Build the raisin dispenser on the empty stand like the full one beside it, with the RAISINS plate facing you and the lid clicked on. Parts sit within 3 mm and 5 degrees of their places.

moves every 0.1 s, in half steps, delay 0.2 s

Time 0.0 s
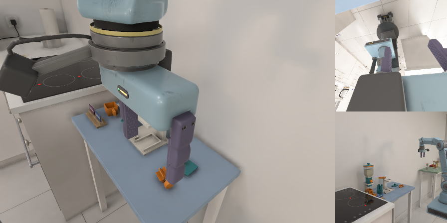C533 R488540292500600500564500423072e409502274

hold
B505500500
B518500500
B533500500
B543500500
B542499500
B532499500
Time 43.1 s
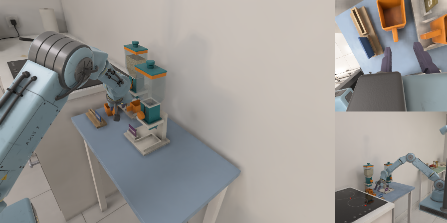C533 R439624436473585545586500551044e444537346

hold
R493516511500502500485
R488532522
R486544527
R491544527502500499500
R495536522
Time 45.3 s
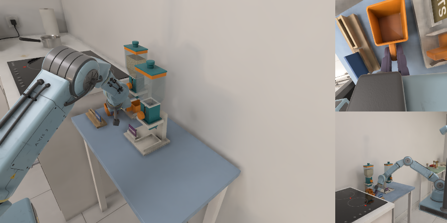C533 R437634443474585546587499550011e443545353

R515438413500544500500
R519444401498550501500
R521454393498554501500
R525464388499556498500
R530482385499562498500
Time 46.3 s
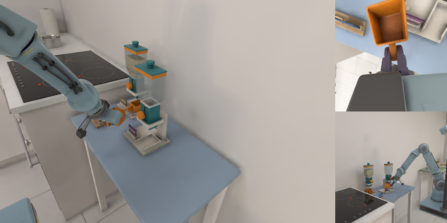C533 R449616392524585548589500455011e412510321

R549530461499540498500
R549522491500528500500
R556520522500516500500
R561522538
R548522536
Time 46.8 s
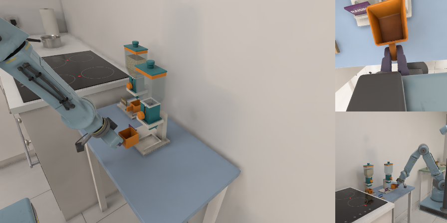C533 R460623380540585535566500425011e408513327

R531514523500500500500
R513506513
hold
R500500500
hold
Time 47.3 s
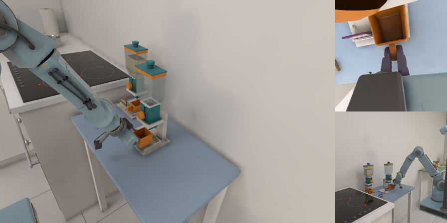C533 R470628387541585534564499423011e415519336

hold
R502504503500502500500
R506510506
R511516510
R516520511
R519518516
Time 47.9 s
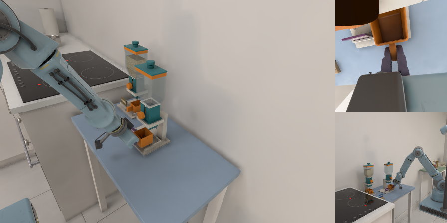C533 R471629388541585533563499423011e416520338

R520514518
R519508516
R516504514
R507502507
hold
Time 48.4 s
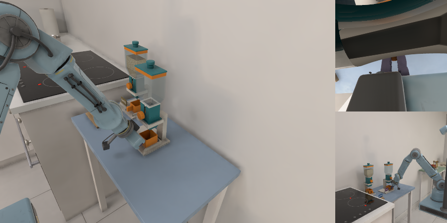C533 R476633392541585533563499423011e420524341

hold
R500502500501500502517
hold
R502500499500500500500
hold
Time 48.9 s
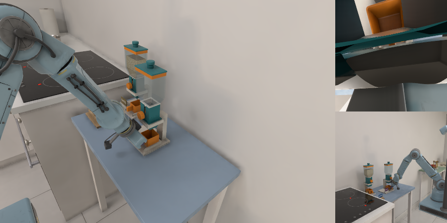C533 R477633393541585534563500423018e422524341

R498500501
R496500505
R491488501
R482466490
R469444477
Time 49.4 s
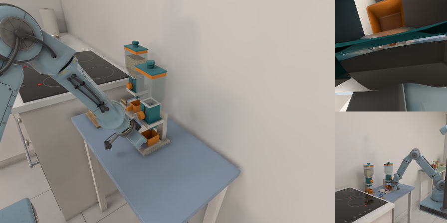C533 R476633393541585534563500423028e420524341

R455428465
R450422458
R450428458
R461448468
R476472480
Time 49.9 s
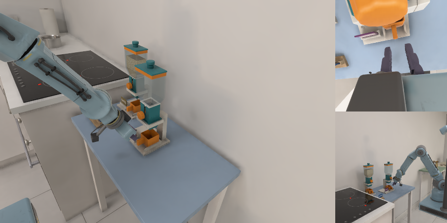C533 R467618386541585534564500423028e405515331

R492492491
hold
R500500500
hold
hold
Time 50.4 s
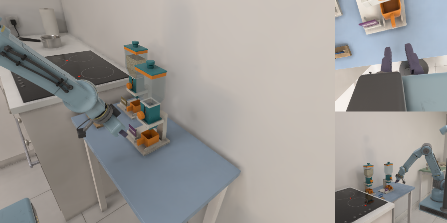C533 R462610381541585534563500423028e396512324

hold
hold
hold
hold
hold
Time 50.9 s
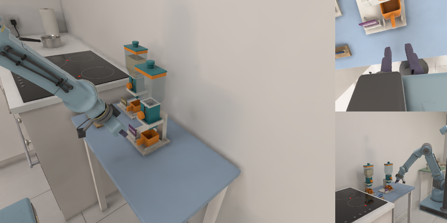C533 R461610381541585534563500423028e396512324

hold
hold
hold
hold
hold
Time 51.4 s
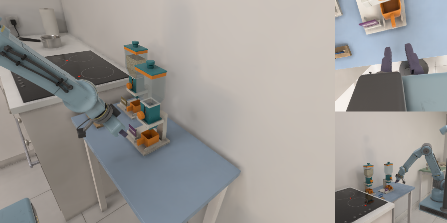C533 R461610381541585534563500423028e396512324

done
